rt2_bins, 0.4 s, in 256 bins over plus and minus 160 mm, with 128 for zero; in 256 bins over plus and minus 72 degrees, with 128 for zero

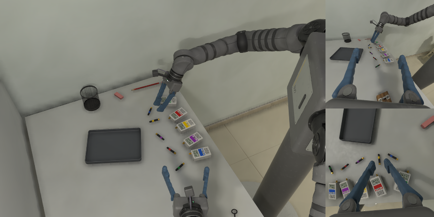R 614 -125 84, 36 34 -87, 55 -83 -10, 28. L 436 279 252, 23 -94 -24, -97 -22 -7, 124. Camera 407 789 1170, 13 -63 -76, -98 -20 0

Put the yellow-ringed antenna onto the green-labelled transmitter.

0 132 133 113 122 129 125 197 128 128 128 128 128 128 0
